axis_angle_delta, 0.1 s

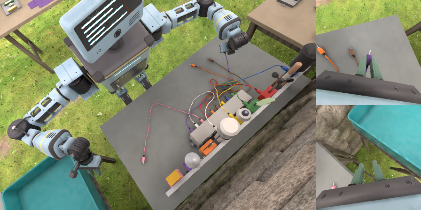R 443 -468 138, 38 -31 -87, -63 -78 0, 26. L 337 576 109, -42 26 -87, 52 86 0, 13. Base. Camera 730 -119 972, -40 14 -90, 61 78 -16

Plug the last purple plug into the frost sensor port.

right position: 0.0 0.0 0.0
left position: 0.4 -0.6 1.1; rotation: -0.01 0.01 -1.00 1.1; gripper: 0.0
base: 0.0 0.0 0.0
